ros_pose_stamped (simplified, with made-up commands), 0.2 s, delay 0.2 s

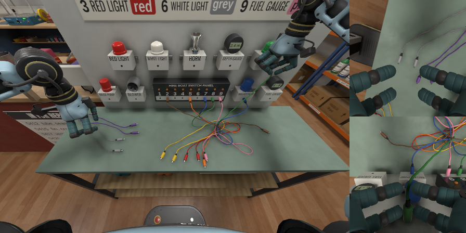R 563 -367 272, 5 0 -100, -2 100 0, 9, tips 19 -13 108, 19 12 108, -19 14 107, -19 -15 108. L 383 298 163, 0 0 -100, 94 35 0, 28, tips 19 22 109, 19 -22 109, -19 -24 110, -19 22 109. Base. Head 0 48. Camera 131 1 503, 67 0 -74, 0 -100 0
right_pose: {position: {x: 0.5627, y: -0.3674, z: 0.2723}, orientation: {x: -0.012, y: 1.000, z: 0.000, w: 0.025}}
right_gripper: {position: 0.0086}
right_thumb: {thumb_x: 0.0186, thumb_y: -0.0131, thumb_z: 0.1078}
right_index: {index_x: 0.0186, index_y: 0.0117, index_z: 0.1077}
right_middle: {middle_x: -0.0186, middle_y: 0.0144, middle_z: 0.1074}
right_ring: {ring_x: -0.0186, ring_y: -0.0148, ring_z: 0.1075}
left_pose: {position: {x: 0.3825, y: 0.2982, z: 0.1632}, orientation: {x: -0.569, y: -0.823, z: 0.000, w: 0.003}}
left_gripper: {position: 0.0283}
left_thumb: {thumb_x: 0.0186, thumb_y: 0.0221, thumb_z: 0.1095}
left_index: {index_x: 0.0186, index_y: -0.0224, index_z: 0.1095}
left_middle: {middle_x: -0.0186, middle_y: -0.0235, middle_z: 0.1098}
left_ring: {ring_x: -0.0186, ring_y: 0.0222, ring_z: 0.1093}
base: {forward: 0.0000, left: 0.0000, turn_left: 0.000}
head: {pan: -0.001, tilt: 0.838}

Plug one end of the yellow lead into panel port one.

right_pose: {position: {x: 0.5597, y: -0.3678, z: 0.2799}, orientation: {x: -0.016, y: 1.000, z: 0.000, w: 0.023}}
right_gripper: {position: 0.0256}
right_thumb: {thumb_x: 0.0186, thumb_y: -0.0217, thumb_z: 0.1087}
right_index: {index_x: 0.0186, index_y: 0.0207, index_z: 0.1087}
right_middle: {middle_x: -0.0186, middle_y: 0.0211, middle_z: 0.1085}
right_ring: {ring_x: -0.0186, ring_y: -0.0221, ring_z: 0.1092}
left_pose: {position: {x: 0.3784, y: 0.1843, z: 0.1346}, orientation: {x: -0.880, y: -0.475, z: 0.000, w: 0.004}}
left_gripper: {position: 0.0226}
left_thumb: {thumb_x: 0.0186, thumb_y: 0.0190, thumb_z: 0.1086}
left_index: {index_x: 0.0186, index_y: -0.0184, index_z: 0.1077}
left_middle: {middle_x: -0.0186, middle_y: -0.0191, middle_z: 0.1080}
left_ring: {ring_x: -0.0186, ring_y: 0.0192, ring_z: 0.1076}
head: {pan: -0.003, tilt: 0.837}
